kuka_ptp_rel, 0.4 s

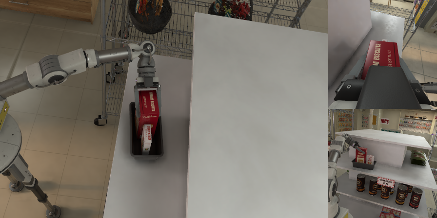R joints -24 64 4 30 -62 100 100, 683 80 1307, 19 -85 -50, -98 -22 0, 69. Torso joints 474. Camera 637 -593 2410, 8 54 -84, 99 8 14

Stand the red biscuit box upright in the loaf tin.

PTP_REL {A1 0.06, A2 -0.04, A3 0.01, A4 0.15, A5 0.04, A6 -0.03, A7 0.06}
GRIP(79.7)
